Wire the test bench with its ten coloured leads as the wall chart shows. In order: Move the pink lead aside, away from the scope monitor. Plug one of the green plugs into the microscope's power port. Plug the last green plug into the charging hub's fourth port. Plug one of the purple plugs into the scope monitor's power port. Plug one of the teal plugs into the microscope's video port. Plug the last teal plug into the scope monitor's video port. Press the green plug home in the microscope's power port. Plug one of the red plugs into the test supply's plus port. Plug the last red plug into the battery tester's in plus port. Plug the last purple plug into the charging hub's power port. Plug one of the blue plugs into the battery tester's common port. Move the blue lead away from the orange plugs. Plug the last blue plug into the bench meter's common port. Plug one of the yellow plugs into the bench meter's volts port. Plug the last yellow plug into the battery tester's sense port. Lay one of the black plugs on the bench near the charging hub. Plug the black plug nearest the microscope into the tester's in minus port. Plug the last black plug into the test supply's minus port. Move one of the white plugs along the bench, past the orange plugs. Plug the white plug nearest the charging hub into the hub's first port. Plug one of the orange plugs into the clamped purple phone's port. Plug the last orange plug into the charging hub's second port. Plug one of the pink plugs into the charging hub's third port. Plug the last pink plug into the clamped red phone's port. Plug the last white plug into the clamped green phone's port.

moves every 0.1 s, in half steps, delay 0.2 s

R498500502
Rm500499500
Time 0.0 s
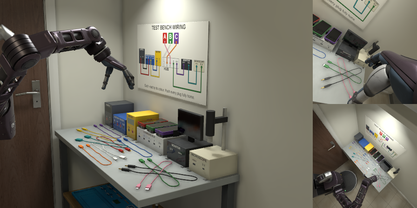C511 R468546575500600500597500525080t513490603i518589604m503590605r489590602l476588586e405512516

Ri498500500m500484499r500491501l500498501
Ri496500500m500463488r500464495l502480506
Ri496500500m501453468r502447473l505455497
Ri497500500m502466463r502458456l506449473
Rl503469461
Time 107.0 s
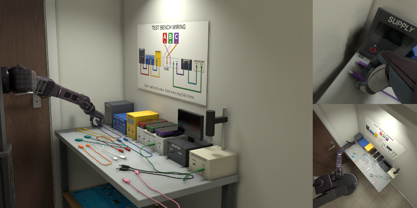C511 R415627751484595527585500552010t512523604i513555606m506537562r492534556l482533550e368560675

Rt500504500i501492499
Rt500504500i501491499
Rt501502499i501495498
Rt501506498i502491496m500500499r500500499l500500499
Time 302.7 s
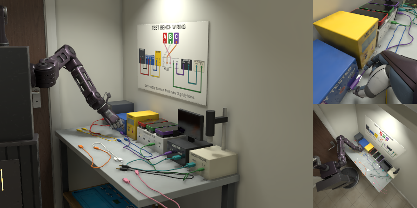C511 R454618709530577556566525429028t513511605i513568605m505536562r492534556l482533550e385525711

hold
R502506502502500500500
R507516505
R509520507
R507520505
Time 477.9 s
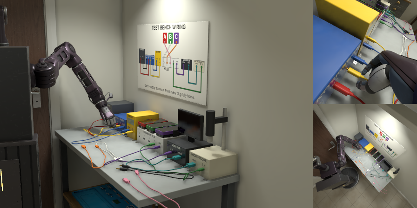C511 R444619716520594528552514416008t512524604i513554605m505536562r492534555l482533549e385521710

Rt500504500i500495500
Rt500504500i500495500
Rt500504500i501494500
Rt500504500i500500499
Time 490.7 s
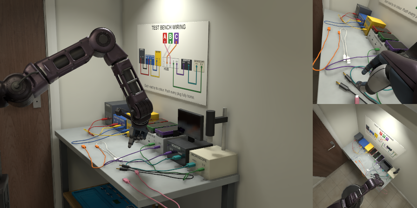C511 R479603582469595506519500598010t512523604i513555605m505537562r492534555l482533550e455506561

R498564500502500498500e523558504
R498538498
R498512498
hold
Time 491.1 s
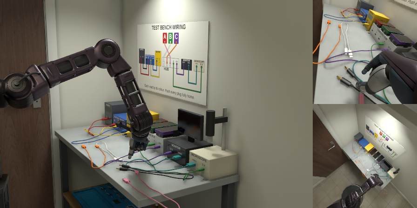C511 R479615583469595506518500598010t512523604i513556605m505537562r492534555l482533550e459517564

hold
R498500500
R490510500500502500500t500502500i500496499m500499500
R472530503498508502500t501507499i501492498m500499499r500500499l500500499
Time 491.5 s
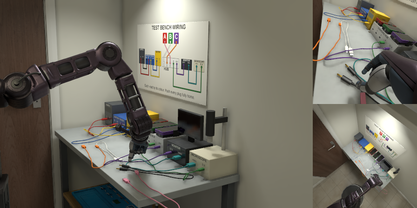C511 R479617582470595506519499598010t512523604i513556605m505537562r492534555l482533550e459518563

R466540504498508502500t500502500i500497500m500499500r500501500l500499500
R476540502500506500500t500499501i500502501m500500501
R488534500r500500501
R494528499t500498500
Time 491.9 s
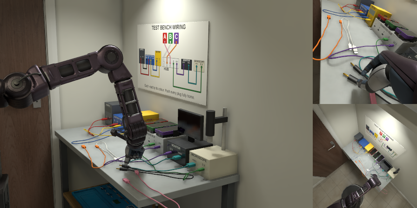C511 R475622583469595507522500598003t513528604i513550604m505536561r492534555l482533549e461520563

R498518500
R498508500
hold
Rt499504500i500495500
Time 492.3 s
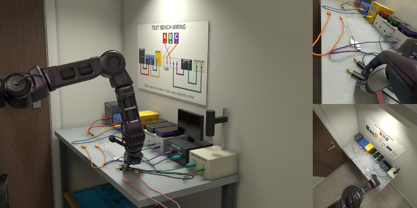C511 R474628583470595507523500597008t513525604i513554605m505536562r492534556l482532550e463524561

hold
Ri500494500
Rt500505500i501493499
Ri501492499
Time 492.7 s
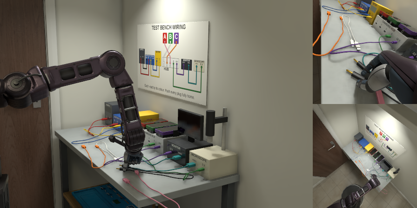C511 R474627583470595508523500597004t513527604i513552606m505536562r492534556l482532550e463525561

Rt500501500i501492499
Rt500503499i501493498r500500499
Rt501508497i502489496m500500498r500500498l500501499
Rt501512496i502486494m500500497r500500497l501500498
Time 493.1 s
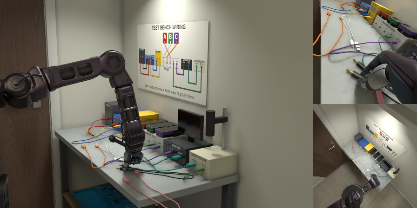C511 R474627583470595508523499597001t513529605i513549607m505536562r492534556l482532550e463525561

Rl501500498
Rt501512496i502486495m500500497r500500498l501500498
Rr500500498l501500498
Rm500500497r500500498l500500498
hold
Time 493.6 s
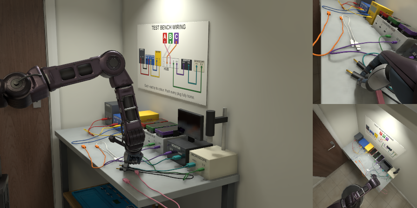C511 R474628583470595508523500597000t513529604i513548606m505537559r492534552l483533547e463525561

Rm500500497r500500498l500500498
R498502498t502515495i503485494r500500498
R493488505t502518493i504482492m500500498r500500498l500501498
R489470516i504481492m500500498r500501498
R476448526500502500500t501516494i503484493m500501498
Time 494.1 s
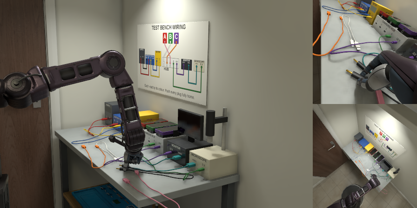C511 R474628583470595508523500597000t513529604i513548606m506537555r492533550l482533545e463525561

R463436535500506500500t501510497i502490496l500501499
R455432548500514500500i502490497r499501499
R452434563500522500500t501511496i502488496
R454440575502530500500t501513496i502486495r500501499l500501500e450436517
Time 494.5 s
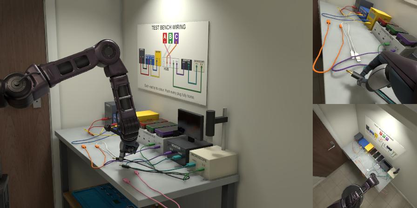C511 R469619588470595508525500597001t513529604i513548606m506538553r492534548l482534543e458515565

R457448580502536502500t502515495i503484494r500501499e449446521
R459452580500538502500t502517494i503482493e440456530
R464460577500538500500t503518493i503481492e430464542
R474470573500538500500i499481491e429478546
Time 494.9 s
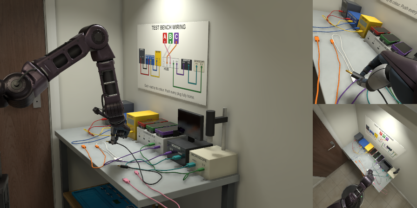C511 R459605605472595515548500588000t513530604i516548606m506538553r492536547l482535543e447502569

R483480568500538500500t506517493e431492548
R494492562500540500500e437504549
R504500558500540500500
R507504556500538500500
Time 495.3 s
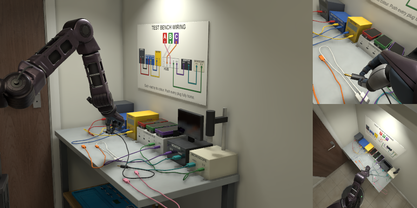C511 R455600620477595522570500572000t511530604i515547606m506538553r492536547l482535543e432497578

R510504557500538498500
R507506556500538498500
R507506556502540500500t506518493i501482492
R507506556502540500500
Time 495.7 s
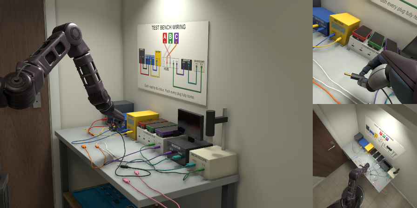C511 R457601630483595526585501553000t511530604i516547606m506538553r492536547l482535543e419501588

R507504556500538500500
R507506556500538498500
R510512557500538498500t506518493
R513534563500532500500
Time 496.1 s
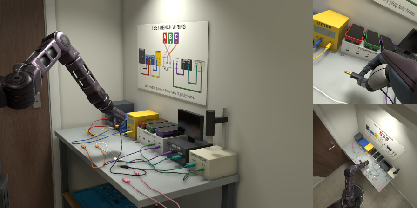C511 R459602644492595530597501524000t513530604i516547606m506538553r492536547l482535543e407509596

R519558566500526500500
R521576555
R517574540
R512546520
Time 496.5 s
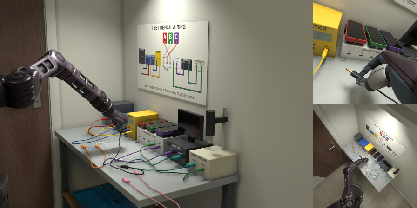C511 R462611657498595530600501502000t516529604i516547606m506538553r492536547l482535543e400527603

hold
Rt502516494i501485493
Rt501511497i500490496
Rt500509498i499491497
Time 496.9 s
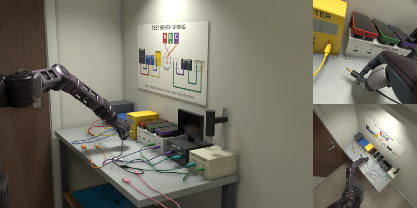C511 R464620661499595530600501502001t516529604i516547606m506538553r492536547l482535543e403541605

Rt500509497
Rr500500501
R499498496t500509497i501491497
hold
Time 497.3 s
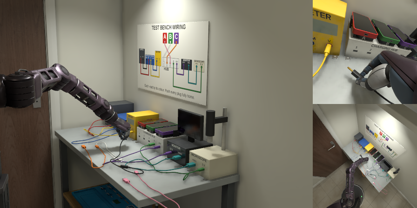C511 R464620661499595531600501502001t516529605i513548606m506538553r492536547l482535543e403541605

hold
hold
R500512498500502500500
R500528498
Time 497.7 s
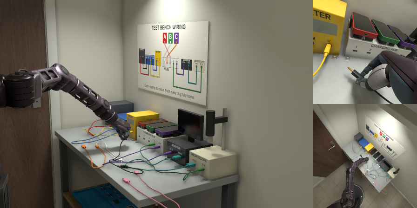C511 R464620661499595531600500502001t516530604i513548606m506538553r492536548l482535543e403541605

R500532498t499509498m500500501
R499526496
R497518496
R498514498t499507498i501493498
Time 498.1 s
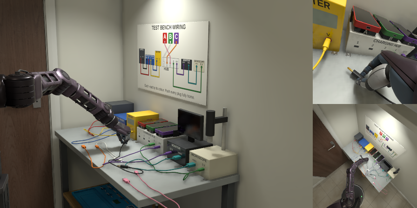C511 R465625661499595530600501501001t515529605i513548606m506538553r492536548l482535543e404545605

R498508498t500502499i500497499
Rt501499500i500501500
Rt501497500i500503500
Rt501496500i499506500
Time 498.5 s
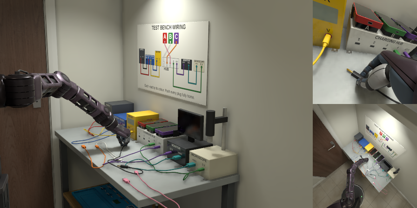C511 R464627661499595531600500502002t514528605i513548606m506538554r492536548l482535543e404548604

Rt499493499i499510499m500500502r500500501l500498502
R500502498t498492499i499510499m500499505r500498505l500499502
Ri499509500m500500504l500498504
Rt497495500i499506500m500501503r500499503
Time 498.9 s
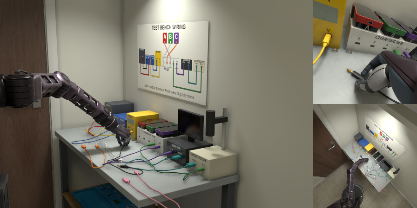C511 R464628661499595531600500502008t515524604i513553605m506538555r492535548l482534544e404548604

Rt499503500i500501500m500500504r500500504l501499505
Rt500511499i501492499m500499502r500500502l501500502
Rt501518496i502485497m500499499r500501498l501501499
R500500498t501518495i502485496r500500497l501500498
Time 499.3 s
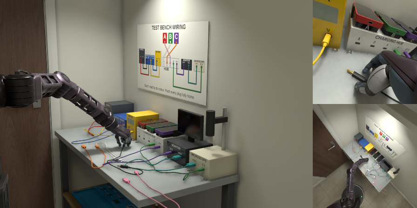C511 R464628661499595531600500502015t513520604i513558604m506538559r492534553l482533548e404548604

R500490498t501513496i502489497m500500497l501500498
R499476496t499503500i500498500m500500497r500500498l500500498
R495462493t499495502i499504502r500500498
R492452487t499494502i499505501m500500498r500501498
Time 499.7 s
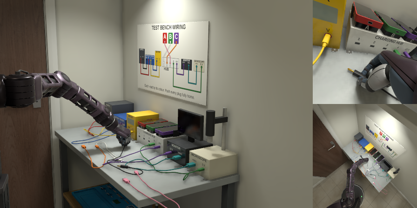C511 R465627661499595530600501501000t514533602i514549603m506537558r492534552l483533547e404548604

R488442480t500498501i500501501m499500500r500501500
R490436475t499494501i499504501m499500507r500500506l500499505
R493454481t500495500
Rm500500505
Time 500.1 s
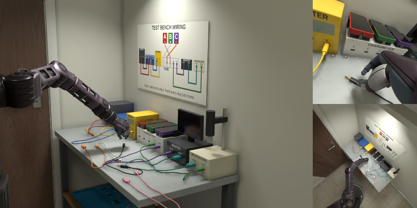C511 R463617658499595531600501502004t513528604i513553605m505537556r492535550l482533546e402538605

Rt500498500
hold
R498498498
hold
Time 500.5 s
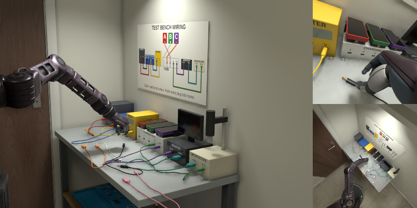C511 R463613657499595531600501502010t513523604i512556606m505536562r492534556l482532550e400532604

hold
R496498499
hold
hold
hold
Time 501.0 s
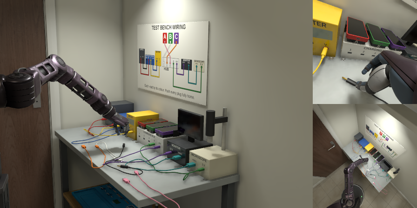C511 R462613657499595531600501502010t513523604i512556606m505536562r492534556l482532550e400532604

R502496498500498498500
R515486495501496494500
R541470489500492486500
R570450480498484478500
R593434472497478470500
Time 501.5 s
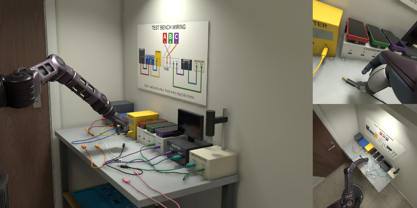C511 R463612657500595531600499503010t513523604i512556606m505536562r492534556l482532550e400532604

R605424460494472466500
R610422445490464463500
R604430430484458466500e566456473
R591446414479452473500e571458466
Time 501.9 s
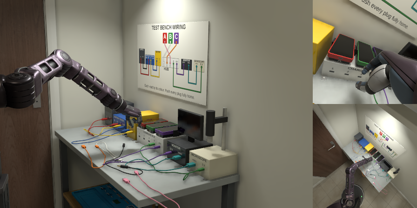C511 R482600652514595529596480518010t513523604i512556606m505536562r492534556l482532550e408526602

R568470399477448484500e574462459
R544494385475446494500e579464452
R512518380477444506500e578470448
R481534377479444518500
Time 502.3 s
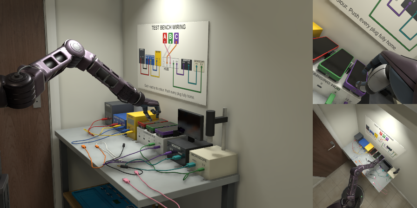C511 R500589638524594524582467547010t513523604i512556606m505536562r492534556l482532550e422516595

R453544380485446529500
R432544386488452537500e564492447
R422538400492458538500e554496450
R421530414496464537500e546502458
